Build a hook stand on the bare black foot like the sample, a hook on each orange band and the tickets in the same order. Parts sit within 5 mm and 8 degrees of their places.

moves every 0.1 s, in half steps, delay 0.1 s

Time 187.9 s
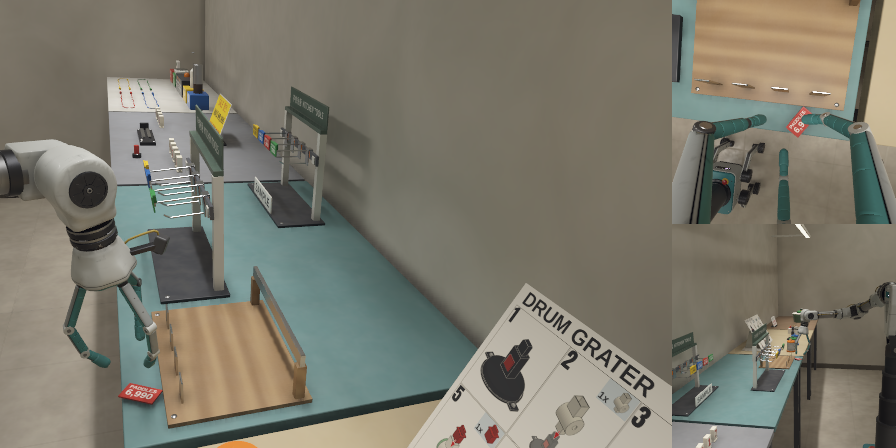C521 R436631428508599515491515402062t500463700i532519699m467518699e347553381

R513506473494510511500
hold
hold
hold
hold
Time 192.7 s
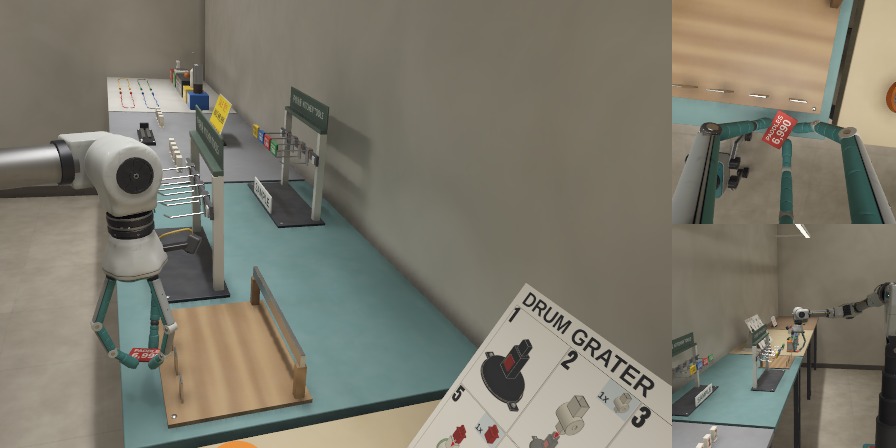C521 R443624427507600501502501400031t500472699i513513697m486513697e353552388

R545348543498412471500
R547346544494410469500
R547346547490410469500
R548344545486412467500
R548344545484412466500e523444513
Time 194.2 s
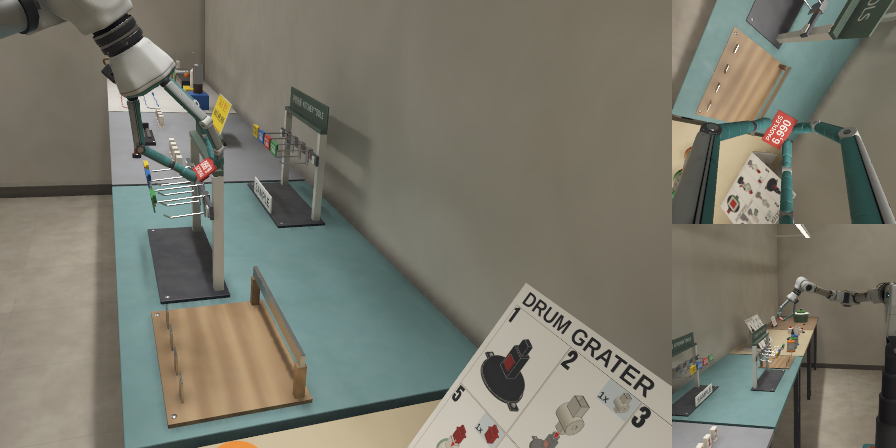C521 R456561462550583526574444537031t500472699i513513697m486513697e358530384

R420534584463410459500
R420532584464412457500
R421534582463414455500
R421532582461414451500
R420532584460416448500
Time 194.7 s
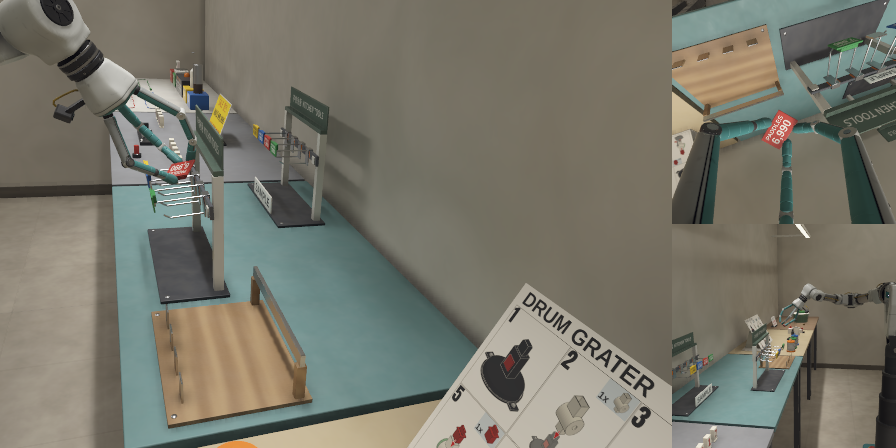C521 R441568479554575537517447583031t500472699i513513697m486513697e353533378

R420534584458418447500
R420534584459420446500e493514496
R420534584458422443500
R420534584459424441500
R420534584459426438500
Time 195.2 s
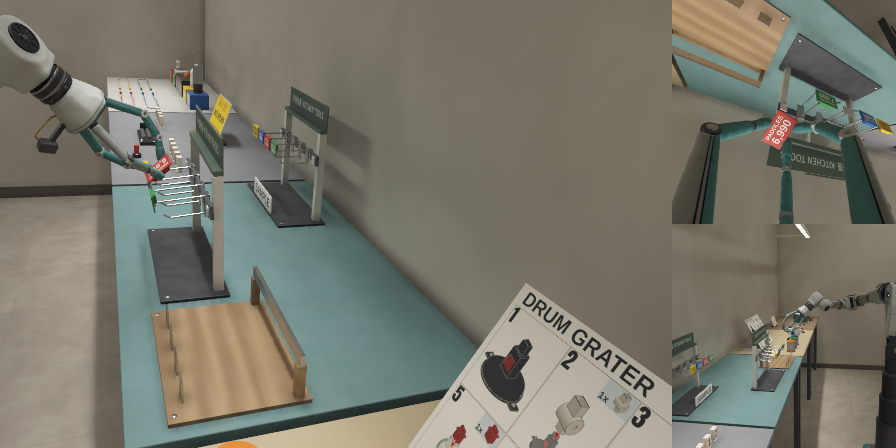C521 R425575497557567548451480585031t500472699i513513697m486513697e352537377

R422532583458430436500
R422532583457432433500
R425534582456436430500
R429534580456444430500
R442534573455458428500
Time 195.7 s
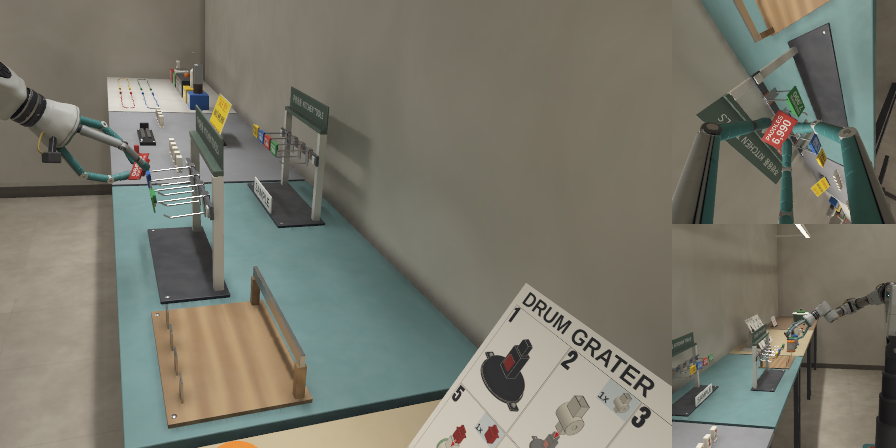C521 R410581514559556558420533550031t500472699i513513697m487513697e353543382

R455532565458474427500
R472530555458492427500e517558582
R487528548458508427500
R496526541461518430500
R500522537465522440500
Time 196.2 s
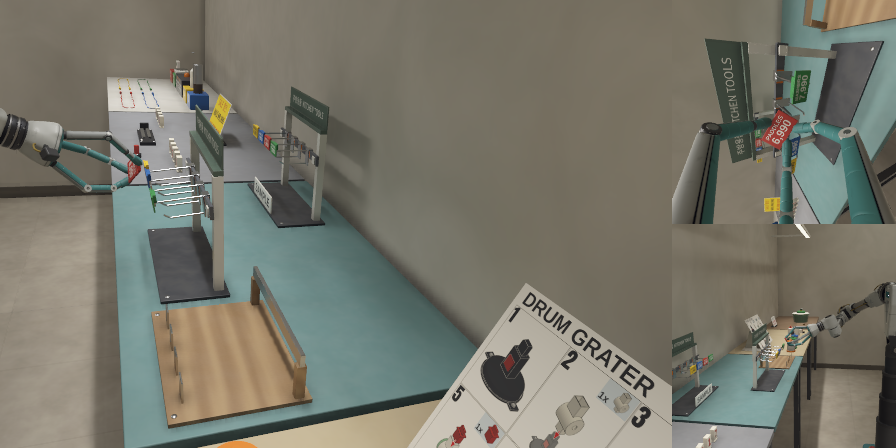C521 R405588526580536548449584520031t500472699i513513697m487513697e357557403

R501516528471520452500
R501510519480516466500
R499506511488510480500
hold
R499500502497502496500
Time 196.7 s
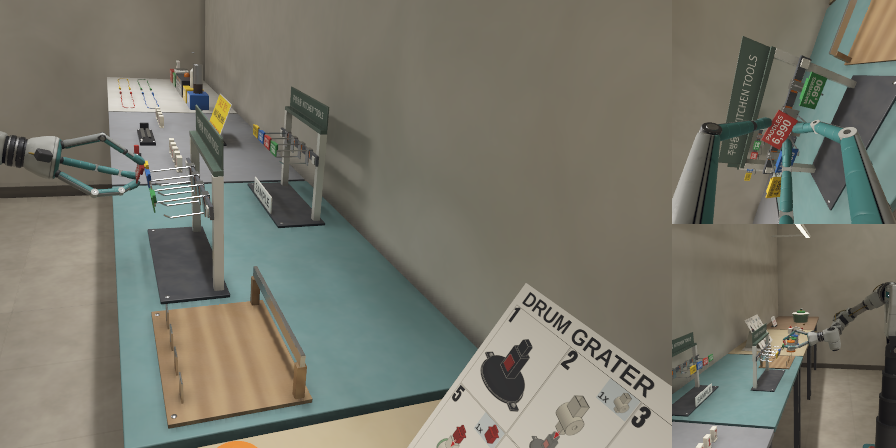C521 R406590529591522535472595512031t500472699i513513697m487513697e358564416

hold
hold
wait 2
R501502503
R507510504
R512518507501500498500
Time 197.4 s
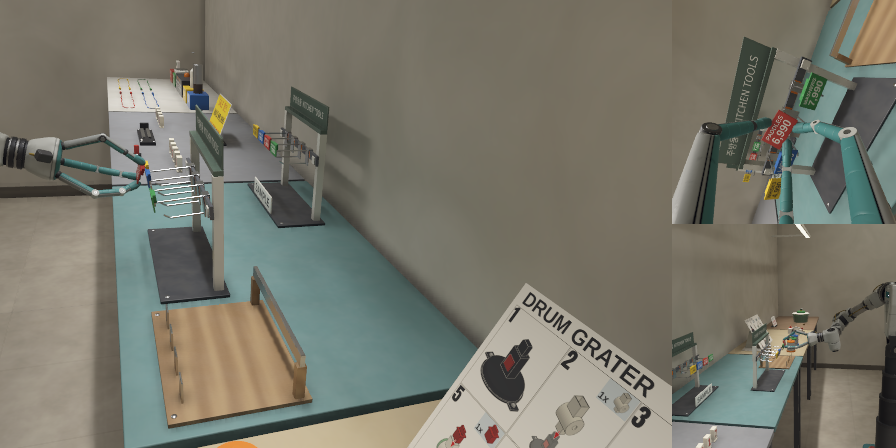C521 R407590529591522535473596511031t500472699i513513697m487513697e358564417

R518524508
R520520509
R520514509
R514510508501500498500
R506510506502500496500
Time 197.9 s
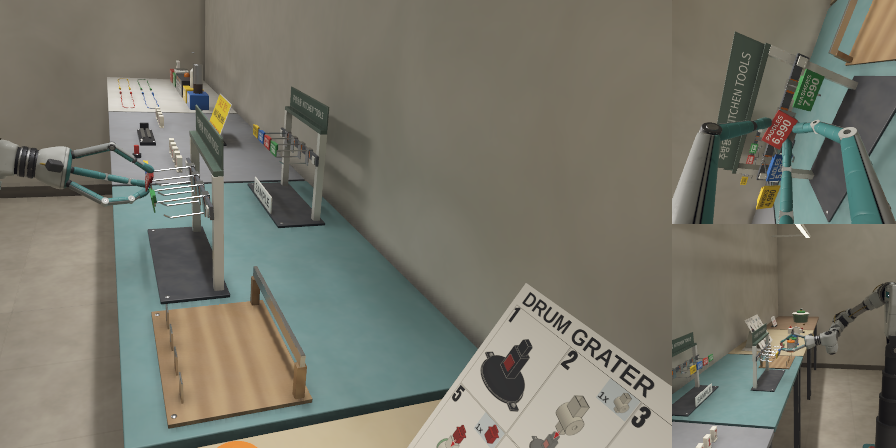C521 R411594531591520535474596512031t500472699i513513697m487513697e357565418

R500514504502500492500
R496514503500500491500
R495512504500500488500
R495508504500500488500
R496508503495500484500m502492499
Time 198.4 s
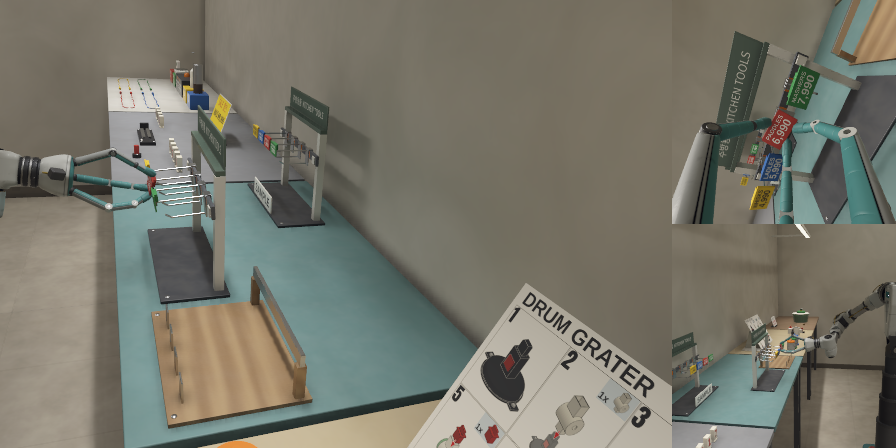C521 R411597531592515535479597512030t500472699i513513697m487513697e356567419

R497508501491498479500
R500510500486498472500e501500510
R500512500486498467500e501502514
R500514500489498466500
R500516500495498468500
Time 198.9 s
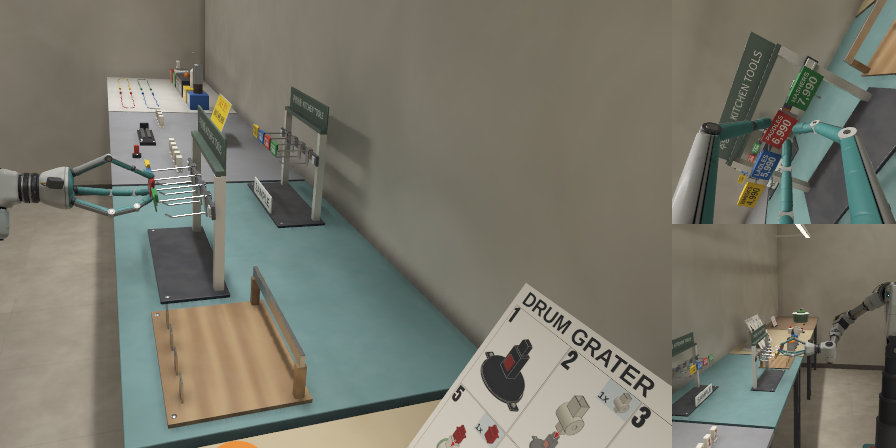C521 R412598531594502535496600505031t500472699i513513697m487513697e356568422

R500516500498500474500
R500512500501500482500
R499506502501500489500
hold
R497500501
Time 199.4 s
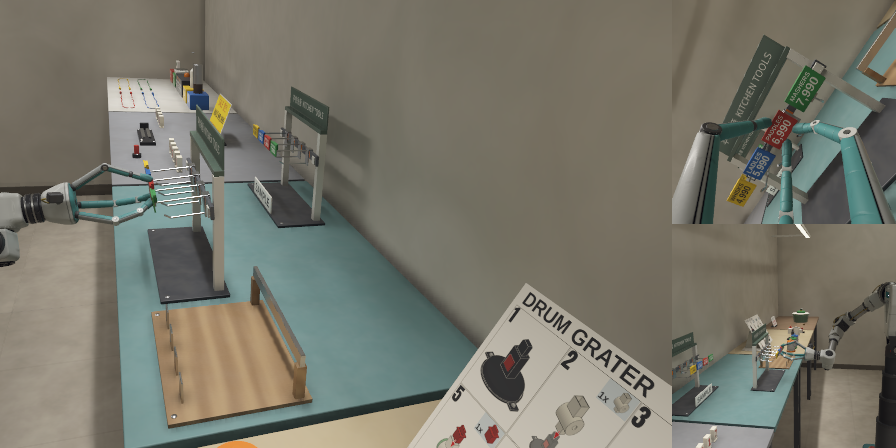C521 R412600531593488536512599504031t500472699i513513697m486513697e354571425

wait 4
R500498500
hold
hold
Rt500506498i499496499m502496499
Rt500501500i501500500m501500500
Rt500499500m499501500
